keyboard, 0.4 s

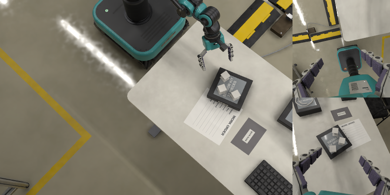R 165 1601 626, 17 86 -47, -95 1 -32, 116. L 149 1532 993, 0 100 0, -69 0 -73, 116. Camera 1779, -9 95 29, 100 10 0

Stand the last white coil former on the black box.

R> a1 r3 w4
